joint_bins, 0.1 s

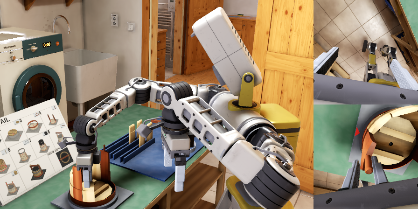R joints 97 15 -106 65 -78 79 60, 545 -85 944, 0 0 -100, -21 -98 0, 26. L joints 117 62 -82 118 -62 111 -118, 330 248 1151, 0 0 -100, 0 -100 0, 110. Torso joints 420. Base. Camera 537 1050 1638, -18 -92 -34, -98 19 2

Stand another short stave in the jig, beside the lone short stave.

137 132 132 132 132 136 127 59 128 128 128 128 128 128 128 255 128 128 128 128
